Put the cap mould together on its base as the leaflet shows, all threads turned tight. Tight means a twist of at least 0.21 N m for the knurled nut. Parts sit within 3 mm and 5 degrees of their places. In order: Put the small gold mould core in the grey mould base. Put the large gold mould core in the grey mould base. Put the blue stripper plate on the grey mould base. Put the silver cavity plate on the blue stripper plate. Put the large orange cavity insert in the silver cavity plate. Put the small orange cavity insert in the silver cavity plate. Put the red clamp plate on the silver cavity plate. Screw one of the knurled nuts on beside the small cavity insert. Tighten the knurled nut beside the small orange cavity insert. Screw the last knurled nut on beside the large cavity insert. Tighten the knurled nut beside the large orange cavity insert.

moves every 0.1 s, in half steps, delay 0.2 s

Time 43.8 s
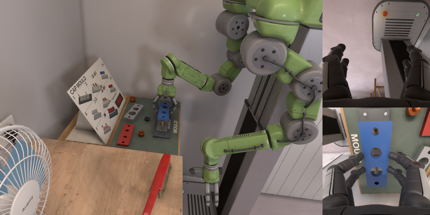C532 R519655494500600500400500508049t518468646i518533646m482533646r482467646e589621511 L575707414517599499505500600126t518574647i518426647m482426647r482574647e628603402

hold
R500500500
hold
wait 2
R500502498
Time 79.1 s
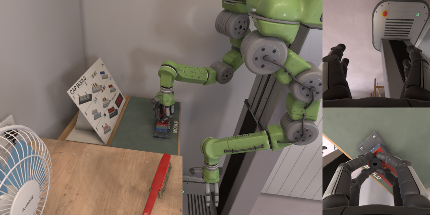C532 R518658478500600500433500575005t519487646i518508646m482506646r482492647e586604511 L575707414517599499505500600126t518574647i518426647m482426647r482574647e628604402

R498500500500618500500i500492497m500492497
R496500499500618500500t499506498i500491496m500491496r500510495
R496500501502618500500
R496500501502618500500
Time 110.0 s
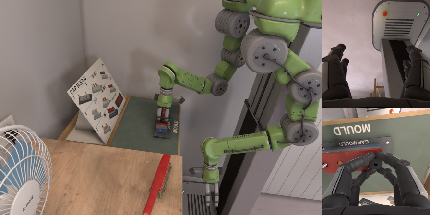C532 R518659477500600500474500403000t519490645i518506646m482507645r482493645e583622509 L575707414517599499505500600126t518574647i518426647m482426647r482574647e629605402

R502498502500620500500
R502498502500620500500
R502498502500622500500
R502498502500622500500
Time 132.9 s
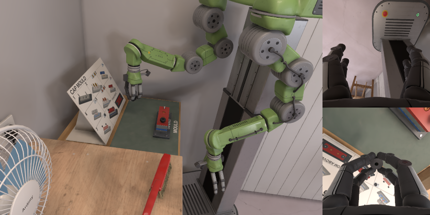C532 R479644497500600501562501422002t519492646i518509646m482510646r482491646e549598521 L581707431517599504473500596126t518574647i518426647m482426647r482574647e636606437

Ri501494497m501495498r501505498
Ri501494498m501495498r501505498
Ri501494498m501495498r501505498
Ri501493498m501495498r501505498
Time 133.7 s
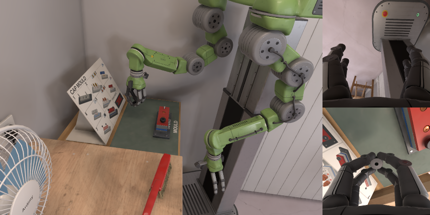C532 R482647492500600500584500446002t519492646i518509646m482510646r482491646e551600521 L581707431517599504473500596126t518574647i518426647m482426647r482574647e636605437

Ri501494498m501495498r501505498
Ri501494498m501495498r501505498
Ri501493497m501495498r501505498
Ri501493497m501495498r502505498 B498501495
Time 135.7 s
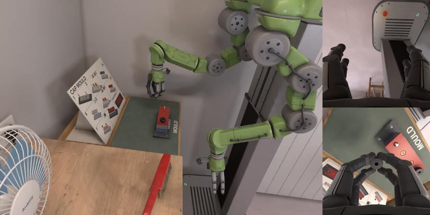C532 R506647516500600500566500425002t519492646i518509646m482510646r482491646e581600525 L585707430517599500501500600126t518574647i518426647m482426647r482574647e640605421

Ri502494498m502495498r502505498
Ri502493497m502495498r502505498
R500500500500498500500i502493497m502495498r502505498
R504498499500478500500i502493497m502495498r502505498
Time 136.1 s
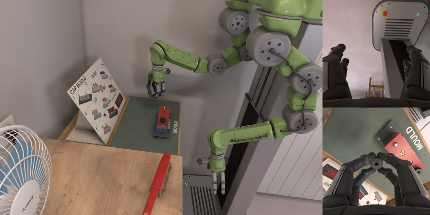C532 R506647516500600500566500425002t519492646i518510646m482510646r482491646e581600525 L585707430517599500501500600126t518574647i518426647m482426647r482574647e640605420

R507498497500450500500i502494498m502495498r502505498e504498501
R515502494498424498500i502494498m502495498r502505498e510502502
R524506490498404498500i502494498m502495498r502505498e516502501
R530508489500394498500i502493497m502495498r502505498e522504502
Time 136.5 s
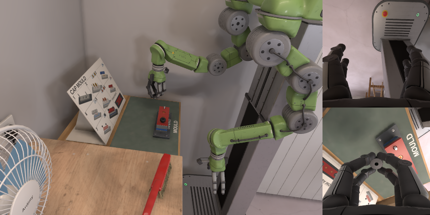C532 R507647515500600500582500443002t519492646i518510646m482510646r482491646e581599525 L585707430517599500501500600126t518574647i518426647m482426647r482574647e640605420

R533510487500392498500i502493497m502495498r502505498e526502502
R533512485500394498500i502493497m502495498r502505498e526504502
R533512485500392498500i502494498m502495498r502505498e526502504
R531512487502392498500i502494498m502495498r502505498e526504504
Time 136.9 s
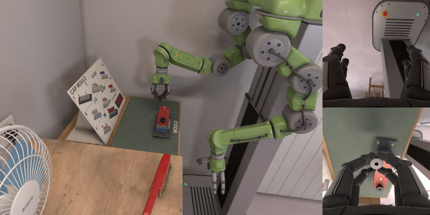C532 R513649513502600501599498517002t519492646i518509646m482510646r482491646e586600526 L585707430517599500501500600126t518574647i518426647m482426647r482574647e640606420

R529512487502392498500i502494498m502495498r502505498e525508506 Le500498500
R522514491502394498500i502493497m502495498r502505498e521504506
R513512494502394498500i502493497m502495498r502505498e517500505
R507512497502394498500i502493497m502495498r502505498e513502504
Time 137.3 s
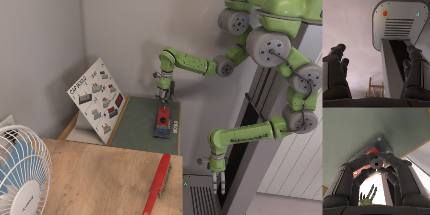C532 R520652510501600504557496582002t519492646i518510646m482510646r482491646e591601527 L585707430517599500501500600126t518574647i518426647m482426647r482574647e640606420

R504510499502394500500i502494498m502495498r502505498e513502504
R502508500500414500500i502494498m502494498r502505498e512504504
R500504502500442500500i502494498m502494498r502505498e508508501 Le500500500
R500500502500470500500i502493498m502494498r502505499
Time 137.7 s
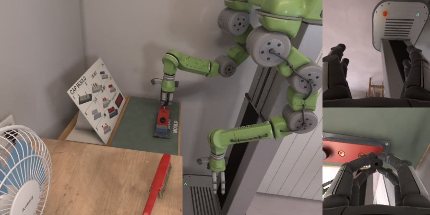C532 R521654509498600506484494599002t519492646i518509646m482510646r482491646e595602528 L585707430517599500501500600126t518574647i518426647m482426647r482574647e640605420

R500498500500488500500i502493498m502494498r502505499
Ri502493497m502494498r502505498
Ri502494497m502495498r502505498
Ri502493497m502494497r502506497
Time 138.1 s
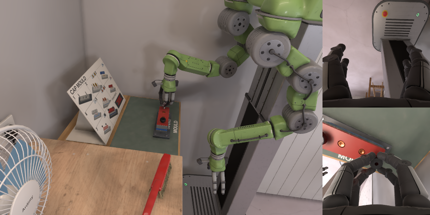C532 R521655509497600505465494593002t519492646i518509646m482510646r482491647e596602528 L585707430517599500501500600126t518574647i518426647m482426647r482574647e640605420

R500504502t499506497i502492496m502492496r502507496
R500508502i502491496m502492496r502508496
R500514502t499507497i502492497m502492497r502507497
R500516500500504500500i502492497m502493497r502507497
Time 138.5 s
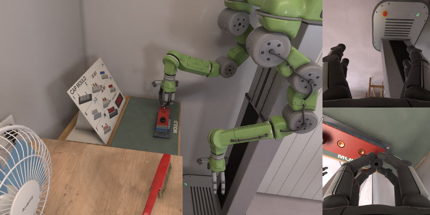C532 R521655510497600505465494594001t519492646i518509646m482509645r482492646e596603528 L585707430517599500501500600126t518574647i518426647m482426647r482574647e640605420

R498510500500540500500i502492497m502493497r502507497
R500506500502586500500i502492497m502493497r502507498
R500502502502614500500i502492497m502493497r502506498
R498502502500620500500i502492497m502493497r502506498
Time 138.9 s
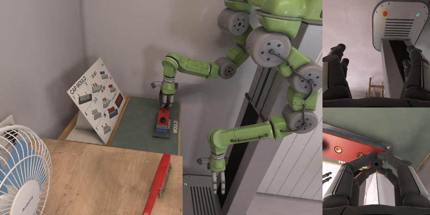C532 R521658510498600506484494599001t518492646i518509646m482509645r482492646e595604528 L585707430517599500501500600126t518574647i518426647m482426647r482574647e640605420

R497502504500620500500i502492497m502493497r502506498
R499502504500622500500i502492497m502493497r502506498
R499502504500622500500i502493497m502493497r502507497
R499502504500620500500i502493497m502493497r502507497
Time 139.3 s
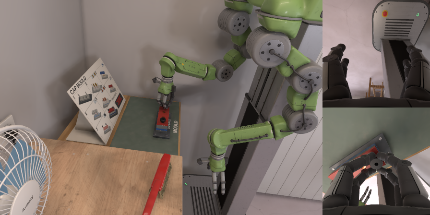C532 R521658510503600506565494575001t518492646i518508646m482509645r482492646e592608527 L586707430517599500501500600126t518574647i518426647m482426647r482574647e640605420

R499502504500620500500i502493497m502493497r502507497
R499502506500622500500i502493497m502493497r502506498
R501502506500620498500i502492497m502493497r502506498e500510500
R501502506500620498500i502492497m502492497r502506498
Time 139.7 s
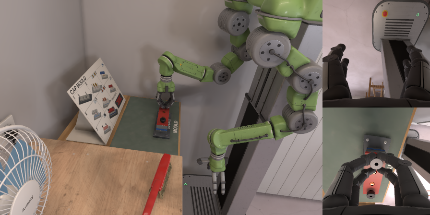C532 R520658510506600501600494497001t518492646i518509646m482509645r482492646e590612526 L585707430517599500501500600126t518574647i518426647m482426647r482574647e640605420

R501502504500620500500i502492497m502492497r502506498e508510501
R503502505500622500500i502492497m502492497r502506498
R503502505500622500500i502492497m502492497r502505498
R503502505500620500500i502492497m502492497r502506498
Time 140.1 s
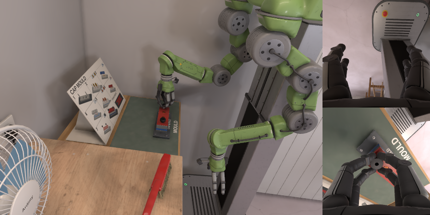C532 R520658510504600496561494421001t518492646i518509646m482510646r482493646e590615526 L585707430517599500501500600126t518574647i518426647m482426647r482574647e640605420

R504502503500620500500i502492496m502491496r502505497
R504502503500620498500i502492496m502491496r502505497
R504502501500622498500i502492496m502491496r502505498
R504502501500622500500i502491497m502491497r502505499
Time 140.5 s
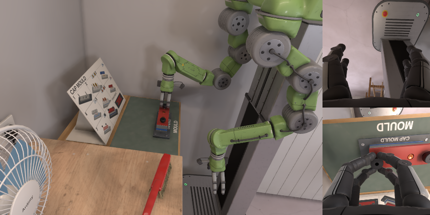C532 R521658510499600494477494403001t518493646i518509646m482510646r482493646e592620527 L585707430517599500501500600126t518574647i518426647m482426647r482574647e640605420

R504502501500620500500i502491497m502491497r502505499
R502502500500620500500i502491497m502491496r502505498
R502502500500620500500i502491496m502491496r502505498e502506502
R502502500500620500500i502491496m502491496r502505497
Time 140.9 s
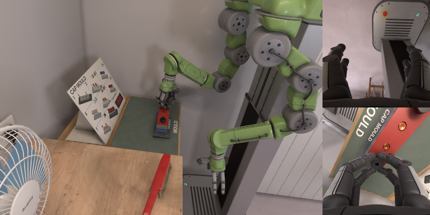C532 R521658510495600496410494457001t518493646i518510646m482510646r482493646e594624527 L585707430517599500501500600126t518574647i518426647m482426647r482574647e640605420

R500502500500620500500i502491497m502492497r502505498
R500502500500618500500i502491496m502492496r502505498
R500502500500582500500i502492496m502492496r502505498
R502502502500534500500i502492497m502492497r502505498
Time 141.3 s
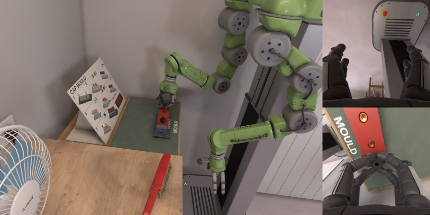C532 R521658510494600502409494542000t518493646i518509646m482510645r482493646e593626527 L585707430517599500501500600126t518574647i518426647m482426647r482574647e640605421

Ri502492497m502492497r502505498
R502502502500500500500i502492497m502492497r502505498
Ri502492497m502492497r502505498
Ri502492497m502492497r502505498
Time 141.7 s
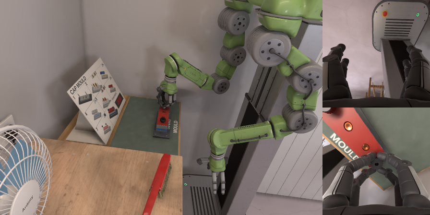C532 R521658510494600503423493564001t519492646i518509646m482509645r482493646e592626527 L585707430517599500501500600126t518574647i518426647m482426647r482574647e640605421

Rt499505497i502493497m502493497r502505498
R499500504497494493500t500502499i501497499m501497499r501502499
R499500504494488489500t500499500i500501500m500501500r500499500
R499500504495476491500r500499500
R499500504499464496500t500498500i500502500m500502500r500499500
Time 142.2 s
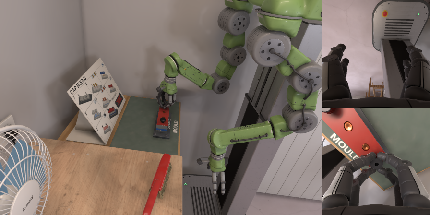C532 R521658510496600502423495563001t519492646i518509646m482509645r482492646e591626527 L585707430517599500501500600126t518574647i518426647m482426647r482574647e640605421

R502500502500434498500t499498500i500502500m500503500r500499500
R502500502500400500500t499495500i500505500m500506500r500496499
R502500502500380500500t499492500i500507500m500509501r500493500
R500500502500376500500t499491500i500507500m500509501
